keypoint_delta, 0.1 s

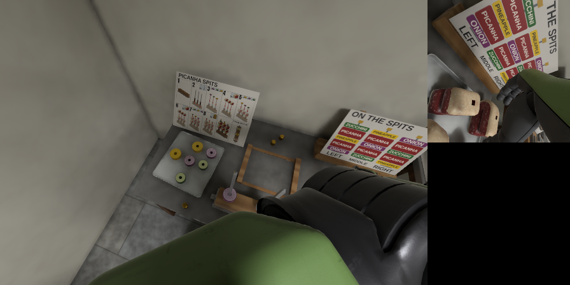R 580 729 207, 50 79 -36, 60 -1 80, 68, tips 15 6 125, 21 89 126, 4 89 125, -12 90 122. Base. Camera 893, 0 87 50, 100 0 0

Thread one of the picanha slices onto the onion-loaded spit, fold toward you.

R537520458484497488503499484t500498500i500500499m499501500r500500500 B500500500
